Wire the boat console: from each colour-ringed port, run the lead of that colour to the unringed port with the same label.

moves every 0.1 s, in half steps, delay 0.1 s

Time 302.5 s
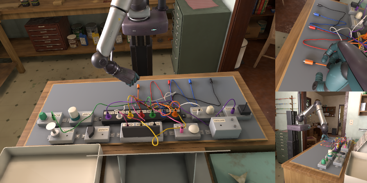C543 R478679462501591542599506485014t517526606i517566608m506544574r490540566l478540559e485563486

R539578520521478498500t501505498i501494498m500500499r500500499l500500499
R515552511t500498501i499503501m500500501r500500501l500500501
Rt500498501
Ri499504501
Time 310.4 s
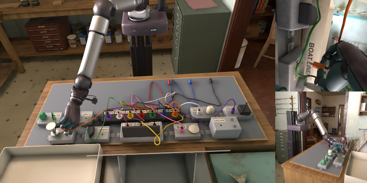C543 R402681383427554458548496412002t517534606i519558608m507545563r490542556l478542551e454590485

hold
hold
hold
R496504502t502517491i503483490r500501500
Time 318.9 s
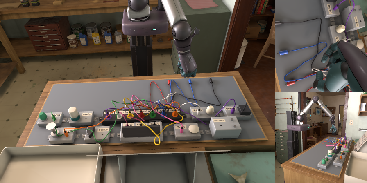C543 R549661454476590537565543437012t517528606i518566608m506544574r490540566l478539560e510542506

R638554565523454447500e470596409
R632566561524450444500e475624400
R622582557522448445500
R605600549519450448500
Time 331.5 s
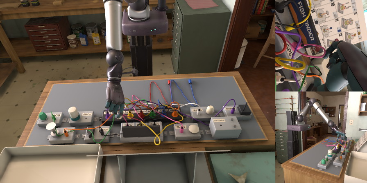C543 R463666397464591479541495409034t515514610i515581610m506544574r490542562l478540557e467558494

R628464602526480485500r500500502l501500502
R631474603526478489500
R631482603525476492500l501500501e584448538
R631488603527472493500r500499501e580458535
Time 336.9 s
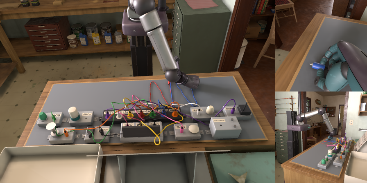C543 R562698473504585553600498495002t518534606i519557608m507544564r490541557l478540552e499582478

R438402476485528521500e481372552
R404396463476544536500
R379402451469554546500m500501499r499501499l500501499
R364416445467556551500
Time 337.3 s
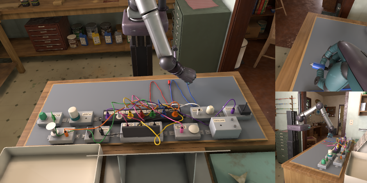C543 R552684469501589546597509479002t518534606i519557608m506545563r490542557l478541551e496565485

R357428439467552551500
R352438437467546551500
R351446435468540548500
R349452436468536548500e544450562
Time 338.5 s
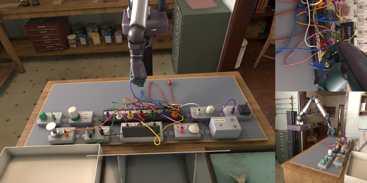C543 R479662436448585506550537422003t518534606i519557608m506545562r489542556l478542551e505538508

R343496432461494532500
R341504433458490529500
R341510433454486526500
R341520433450480521500
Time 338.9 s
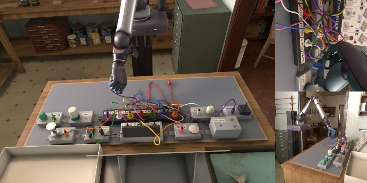C543 R454661425434574488547528416003t517534606i519557608m506545562r489542556l478542551e494542503

R346534433446476516500
R357556439446472510500
R377582446447470503500
R407594461456474499500
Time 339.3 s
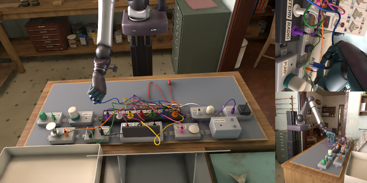C543 R429667413431561461556510418003t517534606i519557608m506545562r489542556l478542551e463552500

R444594476471482497500
R473574488
hold
R498520501
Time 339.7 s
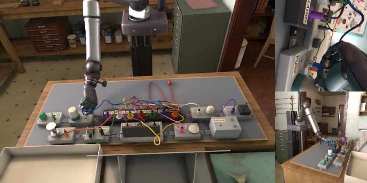C543 R420681408436554445563497423003t517534606i519557608m506545562r489542556l478542551e441572499

hold
hold
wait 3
R503498501
hold
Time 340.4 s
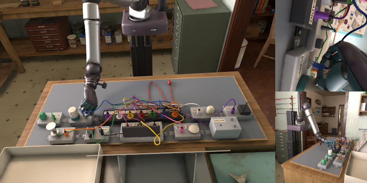C543 R420682408436554445564497423003t517534606i519557608m506545562r489542556l478542551e440575499

hold
R504504498497500499500
R504508498497500497500
R504512498
R503512501
R501510502
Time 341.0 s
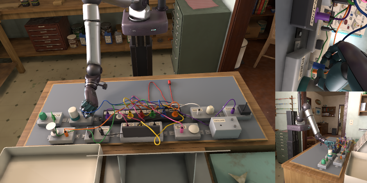C543 R420683407437554444564495423003t517534606i519557608m506545562r489542556l478542551e439576499

R501510502
R502508504
R504506505
R505504507
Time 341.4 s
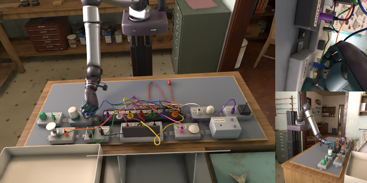C543 R420685407437554444564495423003t517534606i519557608m506545562r489542556l478542551e439578498

R506502508
R507502510
R506502508
R505502507
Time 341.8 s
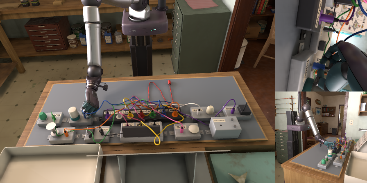C543 R421685408437554444564495423003t517534606i518557608m506545562r489542556l478542551e439578498

hold
hold
R502502504t503519488i504481488m500500501l501500501
R499504503t504523485i505478485
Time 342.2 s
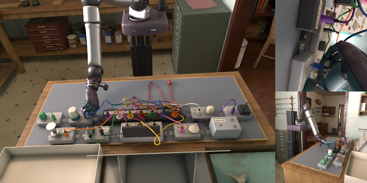C543 R421686408437554444564495423003t517534606i518558608m506545562r489542556l478542551e439578498

R496508502t504524485i505478484r500501500
R497512503i505477483
R499514503t504524484m500500499
R500516504
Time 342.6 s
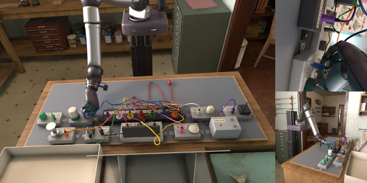C543 R420686408437554444564495423002t516534606i518558608m506545563r490543556l478542551e439579498

R501518506
R501520506
R501520508
R501520508
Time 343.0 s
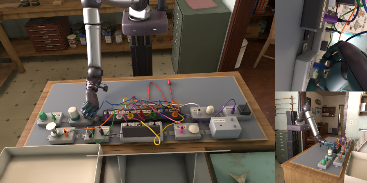C543 R420688408437554444564495423002t516535606i519558608m506545562r490543556l478542551e439580497

R502524510
R502528510
R501528508
R500498500500500500500
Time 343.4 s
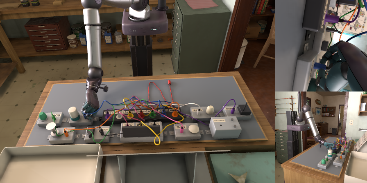C543 R420688408437553443564494423002t515535606i518558608m506545562r490543556l478542551e439581497

hold
hold
hold
hold
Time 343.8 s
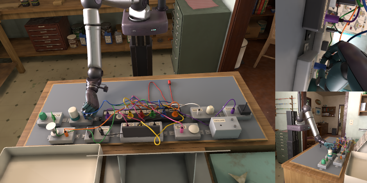C543 R420688408437553444564494423002t515535606i519558608m506545562r490543556l478542551e439580497

hold
R508482523500500500500t505522486i505477484
R516464548503500497500t503513494i502487492m500499503r500499502l500499501
R534440581513500484500t501494502i499507500m500499506r500498506l501498505
R553420610525500472500t499480504i496520500m500499510r501496507l501498507e498376577
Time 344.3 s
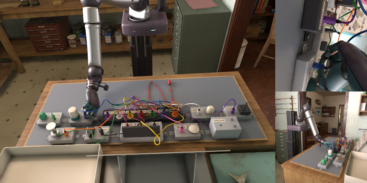C543 R421686410437554444564494423001t517537606i522560611m506545564r490542557l478541552e439578498

R576416622536498461500t499476505i494524502m500501507r500498507l500499504
R595428616544494460500t499482503i496516501m500500506l500500502
R616444605544486475500t499493499r500500502l500500502
R631456599540476496500r500501501l501499502
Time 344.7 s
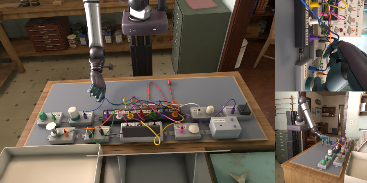C543 R434675429451574455564495423032t516515611i516580610m506544573r490540565l478540557e439559511

R645468591533468521500l500500501
R648476583525464539500l500499501e659416476
R644484573521466545500
R634490565522470543500
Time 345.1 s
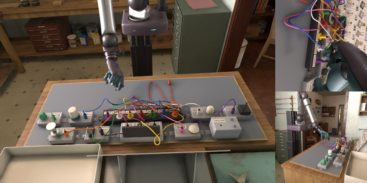C543 R456670443450577460575515435034t515514609i515580610m506544574r490540566l478539559e454544514

R629496558527474538500
R630500556535478531500
R636504553541482526500t501505498i501494498
R645508554552484515500t502512497i502488497
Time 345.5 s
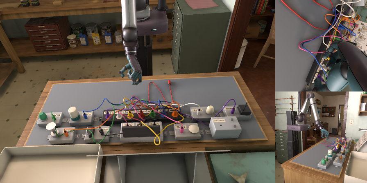C543 R476669452440571463577540451033t515514609i515580610m506544574r490540566l478539560e483536510

R653512552562488504500i502489498e626502516
R652518551573490488500t502508499i501494499e567514493
R644524547580494475500t500501500i500499500e517530462
R628528541581496461500t500501499i501495498m500500498r500500499l501501499e470546435
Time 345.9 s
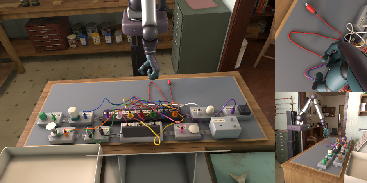C543 R500672461441579485579555473016t517525606i517568607m506544574r490540566l478539560e505536512

R613530535580496453500t500498500i500498500m500499500r500500501l501500500
R595532529577496446500t500503500r500500501
R582536524573496441500t501508498i501493498m500500499r500500499l500500499
R569546519568498436500t500503500i500500501m500501500r500499500l500501500
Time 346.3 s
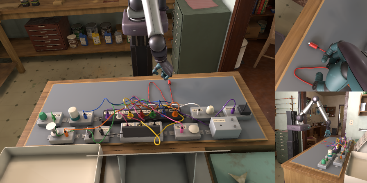C543 R519678467461590521591540496013t517526606i517566607m507543574r490540566l479539560e500544501

R555556516562498437500t501506498i501494498m500500499r500500499l500500499
R537564510546498450500t500497501i499504501m500500501r500500501l500500501
R520566507528500469500
R509548505513500484500
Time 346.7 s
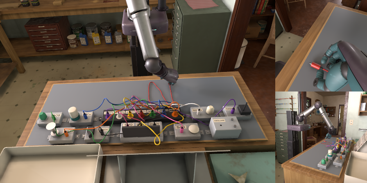C543 R529686471488586549599510506008t518530605i518563607m507543574r490540566l479539559e488565485

hold
hold
hold
hold
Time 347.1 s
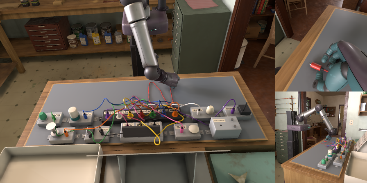C543 R530691471492585552600505507012t517528606i517566607m507544574r490540566l479539560e485573481

hold
hold
R496500502
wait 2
R502506510501510493500
R508514518502516488500
R509524520501518487500
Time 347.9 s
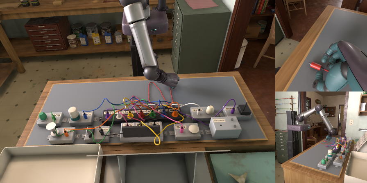C543 R530692472494585553600504504012t517528606i517566607m507544574r490540566l479539560e484573481

R507530517501514491500
R502534510e490528491
R502530506501504497500e496528491
R501520502499502498500e501520493
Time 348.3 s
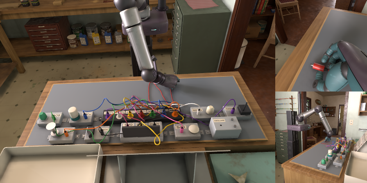C543 R532697474502585553600499497012t517528606i517566607m507544574r490540566l479539560e480577480

Re503510497
hold
Rt500505500i500496500
hold
